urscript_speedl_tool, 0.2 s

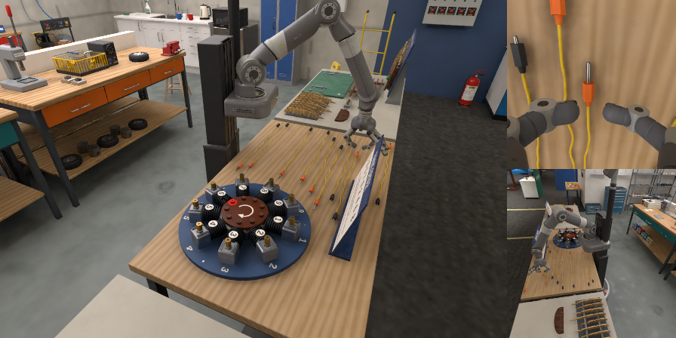R 527 752 1312, 3 100 -2, 89 -3 -46, 24, tips 0 -25 158, 30 124 157, 0 22 160, -30 124 157. Base. Camera 1644, 0 56 83, 100 0 0

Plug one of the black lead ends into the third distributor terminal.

speedl(in_tool([0.005, 0.002, 0.022, 0.00, 0.00, -0.05]), a=5)
rq_move(215)
set_thumb([0.000, 0.000, 0.000])
set_index([0.000, 0.000, 0.000])
set_middle([0.000, 0.000, 0.000])
set_ring([0.000, 0.000, 0.000])
set_base([0.000, 0.000, 0.00])
